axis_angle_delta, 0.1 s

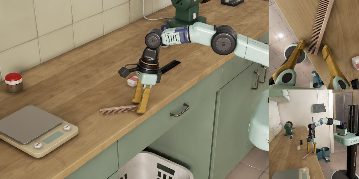R 497 111 17, 17 12 -98, 60 -80 0, 54. Camera -3 1246 746, 36 -80 -48, -91 -41 -1

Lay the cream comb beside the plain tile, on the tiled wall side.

position: 0.0 0.0 -0.3; gripper: 4.4
